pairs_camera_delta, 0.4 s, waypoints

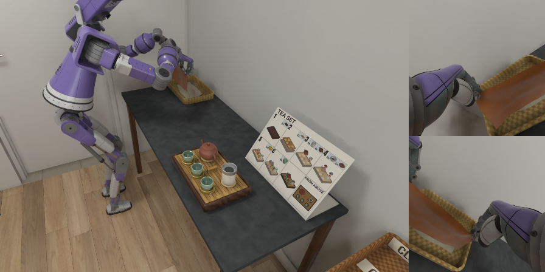R -110 -410 1712, 5 79 61, 89 -32 34, 0, tips 14 36 123, 21 47 125, 7 47 122, -13 47 121. L -196 -527 1870, 4 78 62, -89 32 -34, 0, tips 15 -49 120, 23 -57 126, 4 -54 125, -13 -49 122. Base. Camera 1636, 3 -81 -59

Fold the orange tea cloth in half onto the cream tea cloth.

R: position x=+30 y=-8 z=+13 rotation rx=+1.1 ry=+1.1 rz=-1.3 thumb thumb_x=+6 thumb_y=+37 thumb_z=-20 index index_x=-3 index_y=-24 index_z=-14 middle middle_x=-2 middle_y=-6 middle_z=-3 ring ring_x=+0 ring_y=+0 ring_z=+0 | L: position x=+30 y=-11 z=+17 rotation rx=+1.1 ry=+0.6 rz=-1.9 thumb thumb_x=+6 thumb_y=-28 thumb_z=-18 index index_x=-4 index_y=+27 index_z=-14 middle middle_x=+1 middle_y=+11 middle_z=-6 ring ring_x=+0 ring_y=-1 ring_z=+0 | base forward=+0 left=+0 turn_left=+0.0
